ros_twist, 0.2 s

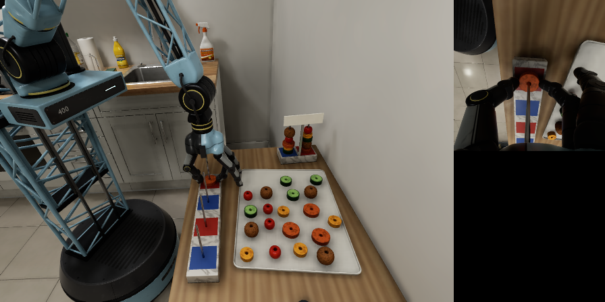R 630 3 55, 0 -1 -100, 93 36 -1, 38, tips 0 -32 176, 30 94 176, 0 29 178, -30 94 176. Camera 922 -511 546, -33 76 -56, 93 35 -7

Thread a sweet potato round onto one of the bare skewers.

twist: {linear: {x: 0.002, y: 0.002, z: -0.004}, angular: {x: 0.00, y: 0.00, z: 0.00}}
gripper: {position: 0.039}
thumb: {thumb_x: 0.000, thumb_y: -0.015, thumb_z: 0.000}
index: {index_x: 0.000, index_y: 0.000, index_z: 0.000}
middle: {middle_x: 0.000, middle_y: 0.020, middle_z: 0.000}
ring: {ring_x: 0.000, ring_y: 0.000, ring_z: 0.000}
